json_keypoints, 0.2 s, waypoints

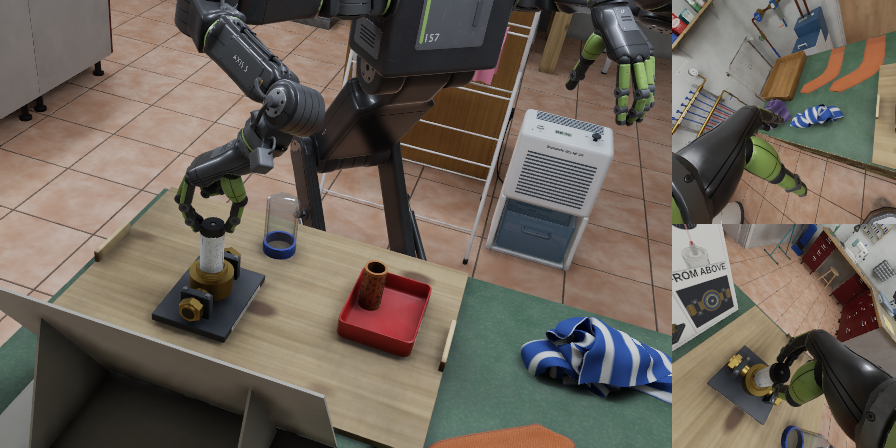R 400 -581 165, 1 2 -100, -55 -83 -3, 31, tips 13 24 124, 24 68 124, 6 71 124, -10 43 56, -22 42 51. L 505 -12 363, 0 0 -100, -100 0 0, 96, tips 15 12 123, 21 -106 124, 4 -106 125, -13 -107 122, -28 -104 102. Base. Camera 1204 -846 777, -71 41 -57, 42 90 12
{"right": {"points": [398.4, -583.5, 285.4, 413.8, -559.5, 166.1, 385.8, -601.9, 164.8], "thumb": [12.6, 23.8, 123.6], "index": [23.9, 68.3, 124.5], "middle": [6.1, 70.9, 124.3], "ring": [-10.1, 43.0, 55.9], "little": [-21.8, 41.5, 51.2]}, "left": {"points": [505.4, -12.2, 483.3, 447.0, -12.0, 363.4, 563.0, -11.9, 363.1], "thumb": [15.0, 12.0, 123.1], "index": [21.1, -105.6, 124.2], "middle": [4.0, -106.2, 125.3], "ring": [-12.6, -106.9, 121.5], "little": [-28.1, -104.4, 102.2]}, "base": [0.0, 0.0, 0.000]}

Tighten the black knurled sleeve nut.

{"right": {"points": [397.3, -582.0, 290.8, 424.4, -543.6, 171.9, 375.0, -616.9, 169.8], "thumb": [14.6, 2.8, 123.6], "index": [23.9, 89.3, 125.5], "middle": [6.1, 88.9, 125.3], "ring": [-10.0, 42.0, 59.9], "little": [-20.8, 39.5, 56.2]}, "left": {"points": [505.2, -11.9, 483.3, 447.0, -11.8, 363.4, 563.0, -11.7, 363.2]}, "base": [-0.1, 0.1, -0.001]}
